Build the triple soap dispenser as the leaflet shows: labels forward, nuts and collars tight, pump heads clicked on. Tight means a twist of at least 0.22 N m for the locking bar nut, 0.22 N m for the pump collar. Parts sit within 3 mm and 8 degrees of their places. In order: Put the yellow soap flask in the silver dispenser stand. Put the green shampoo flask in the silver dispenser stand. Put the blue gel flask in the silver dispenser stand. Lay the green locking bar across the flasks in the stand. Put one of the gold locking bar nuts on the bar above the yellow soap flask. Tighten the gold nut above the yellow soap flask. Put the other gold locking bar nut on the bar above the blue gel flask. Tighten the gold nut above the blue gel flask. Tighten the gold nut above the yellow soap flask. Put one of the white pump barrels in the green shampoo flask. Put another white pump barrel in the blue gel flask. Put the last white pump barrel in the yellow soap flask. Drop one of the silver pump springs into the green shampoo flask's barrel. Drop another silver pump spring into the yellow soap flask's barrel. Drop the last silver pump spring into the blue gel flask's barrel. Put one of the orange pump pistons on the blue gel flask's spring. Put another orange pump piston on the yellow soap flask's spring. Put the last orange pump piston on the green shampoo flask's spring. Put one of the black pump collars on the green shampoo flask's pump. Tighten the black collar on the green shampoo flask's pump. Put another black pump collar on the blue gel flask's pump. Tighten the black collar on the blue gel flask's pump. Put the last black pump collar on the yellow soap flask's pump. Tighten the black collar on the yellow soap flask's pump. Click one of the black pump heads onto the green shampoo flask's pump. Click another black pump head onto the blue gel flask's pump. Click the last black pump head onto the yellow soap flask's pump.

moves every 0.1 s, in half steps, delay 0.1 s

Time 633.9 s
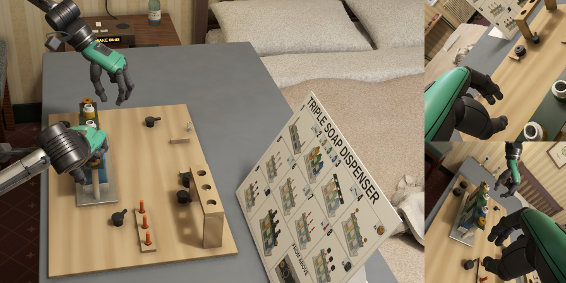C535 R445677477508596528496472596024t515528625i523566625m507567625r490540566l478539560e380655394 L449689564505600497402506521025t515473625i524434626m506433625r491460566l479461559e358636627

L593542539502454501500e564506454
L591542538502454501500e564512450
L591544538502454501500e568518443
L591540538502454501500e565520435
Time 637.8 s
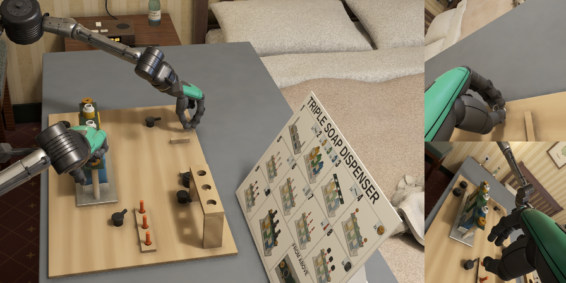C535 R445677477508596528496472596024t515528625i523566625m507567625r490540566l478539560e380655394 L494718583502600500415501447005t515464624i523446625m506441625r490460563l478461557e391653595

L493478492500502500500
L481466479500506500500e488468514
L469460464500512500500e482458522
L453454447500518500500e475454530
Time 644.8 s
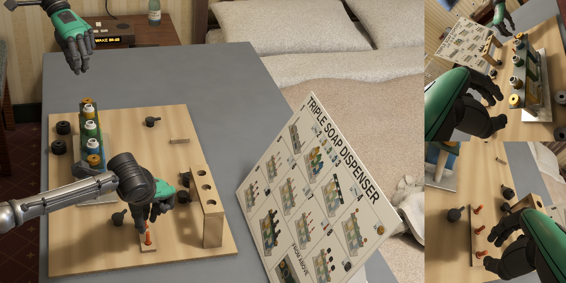C535 R474708476500600500530500595021t515529625i523565625m507565625r490540566l478539560e400654409 L423677584518597486443522579020t515471625i524436625m506436626r490460566l479461559e326654641

L479494577494530495500
L485496555496522498500
L491498536498514499500
L496498516
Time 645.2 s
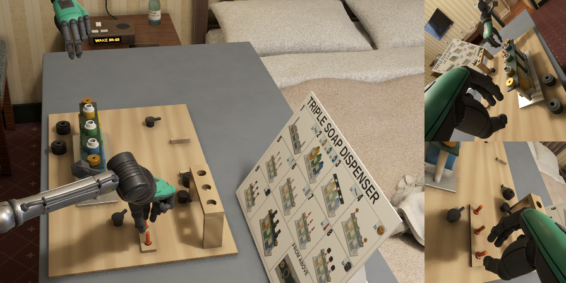C535 R474707477500600500530500595021t515529625i523565625m507565625r490540566l478539560e400654409 L419676600518596478462528588020t515471625i524436625m506436626r490460566l479461559e323657641

hold
hold
hold
hold
R500512500t500503499i500499499m499499499l501500499
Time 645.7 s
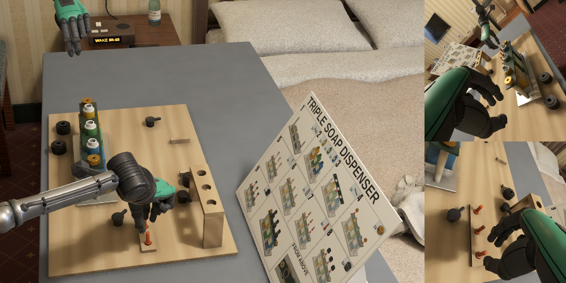C535 R474707476500600500530500595021t515529625i523565625m507565625r490540566l478539560e400654409 L418676602518596477465528589020t515471625i524436625m506436626r490460566l479461559e323656641

R500524500r500500499l501500498
R498536499i500499500m500499500r501500500l501500500e502504501
R500540500r500500499l500500499
R499534502r500501499
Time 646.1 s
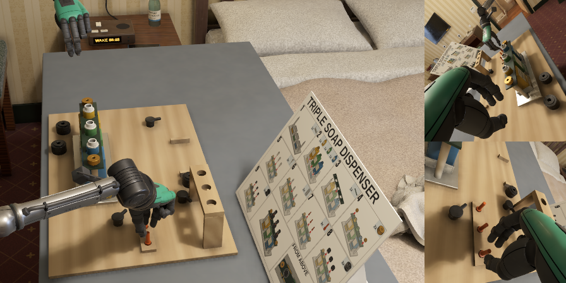C535 R474712476500600500530500595018t515531624i523564625m506564624r490540565l479539559e400655409 L418676602518596477465528589020t515471625i524436625m506436626r490460566l479461559e323657641

R499522502r500501498l500500498
R498510499
Rt500501500r500500499
hold
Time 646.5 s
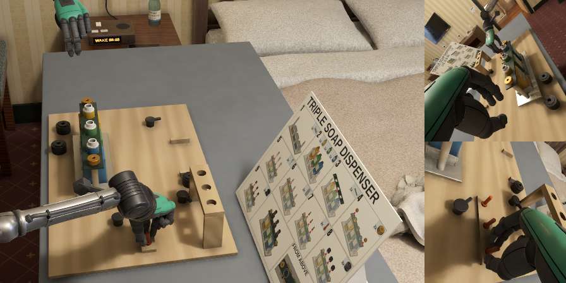C535 R474718477500600500530500595017t515531624i523564625m506563625r490541564l479539557e400656409 L418676602518596477465528589020t515471625i524436625m506436626r490460566l479461559e323657641

Rt500500501i500499500m500498500r500499503l500500503
Rt500502500i500496500m500496500
Rt500503500m500496500l500500502
Rt500504500i500496500m500495500
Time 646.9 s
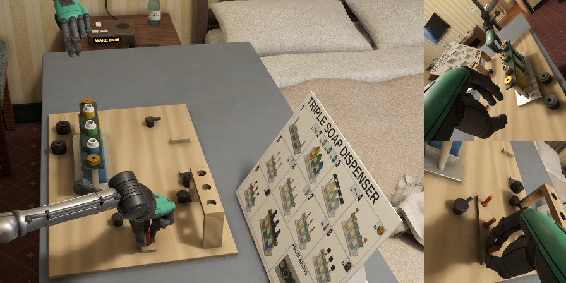C535 R474718476500600500530500595013t515533624i523561625m506561625r490540566l479539560e400656409 L418676602517596477465528589020t515471625i524436625m506436626r490460566l479461559e323657641

Ri500496500m500495500
Rt500503500i500495500m500495500
Rt500504500i500495500m500495500
Rt500502500i500495500m499500500
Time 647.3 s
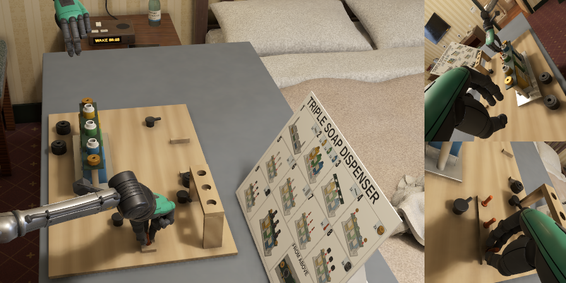C535 R474717476500600500530500595005t515536624i523556625m507555625r490540566l479539560e400656409 L418676602517596477465528589020t515471625i524436625m506436626r490460566l479461559e323657641

Rt500499500i500495500m500501500
Rt500502499i500500499m500497499r500501499l500500499
Rr500501498l500500498
Rt500504499i500501500
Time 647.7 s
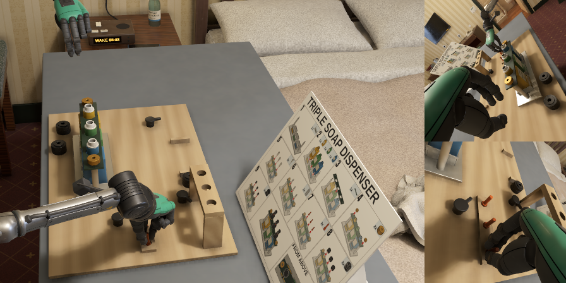C535 R474717476500600500530500595002t515537624i523552625m507555626r490540566l478539559e400656409 L418676602517596477465528589020t515471625i524436625m506436626r490460566l479461559e323657641

Rr500500498
Rl501501499
hold
hold
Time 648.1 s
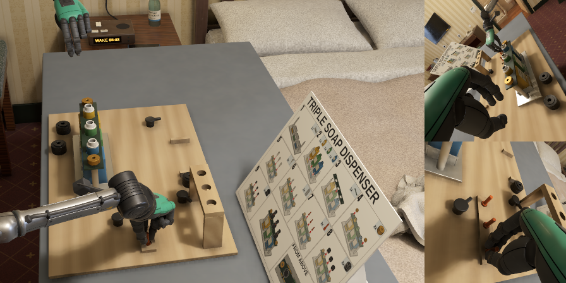C535 R474717476500600500530500595001t516537624i523553625m507555626r490541563l479540557e400656409 L418676602517596477465528589020t515471625i524436625m506436626r490460566l479461559e323657641

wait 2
R499490502
R497478505
R490464515
R480454526
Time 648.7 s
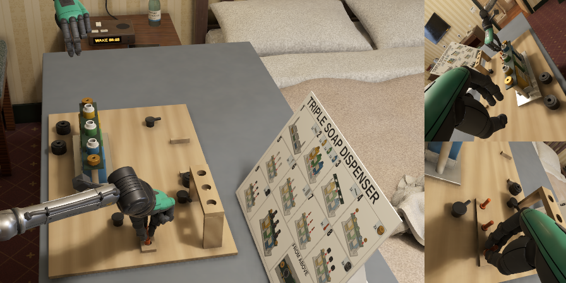C535 R474715477500600500530500595001t516538624i523553625m507554626r490541563l479540557e400656409 L418676602517596477465528589020t515471625i524436625m506436626r490460566l479461559e323657641

R470444541
R460440556e498468504
R453440566
R447440572
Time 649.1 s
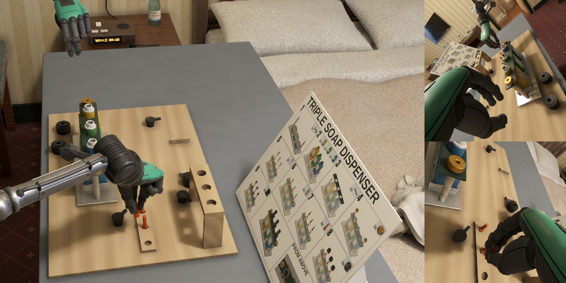C535 R467703487500600500530500595001t516538624i523553625m507554626r490541563l479540557e399651409 L418676602517596477465528589020t515471625i524436625m506436626r490460566l479461559e323656641

R446442574
R446442574
R446444574
R446448574e512464529
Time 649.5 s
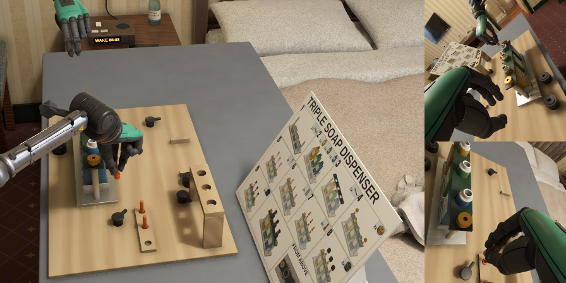C535 R456691503500600500530500595001t516538624i523553625m507554626r490541563l479540557e400645412 L418676602517596477465528589020t515471625i524436625m506436626r490460566l479461559e323656641

R446454574e514462534
R449464573e512464533
R457478561
R465492545
